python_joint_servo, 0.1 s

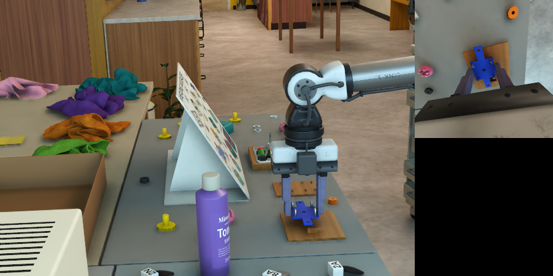R joints -82 86 97 99 96 84 87, 674 281 31, 0 1 -100, -97 24 0, 47. Torso joints 574. Base. Camera 1100 1297 497, -23 -93 -29, -97 26 -4
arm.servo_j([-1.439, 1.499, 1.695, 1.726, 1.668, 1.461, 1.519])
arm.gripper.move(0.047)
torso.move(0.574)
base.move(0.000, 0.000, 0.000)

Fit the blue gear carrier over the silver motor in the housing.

arm.servo_j([-1.432, 1.491, 1.673, 1.846, 1.682, 1.497, 1.394])
arm.gripper.move(0.039)
torso.move(0.578)
